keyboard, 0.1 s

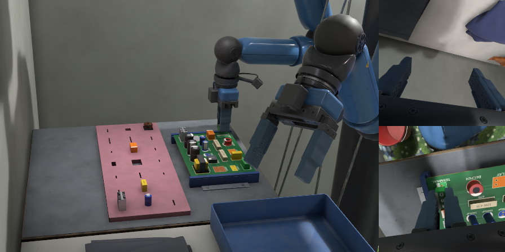R 118 643 1447, 0 100 0, 22 0 -98, 14. L 144 385 730, -43 73 -53, 60 -20 -77, 94. Base. Camera 700, 1 41 91, 100 -3 0

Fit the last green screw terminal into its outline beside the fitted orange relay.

R> f1 x4
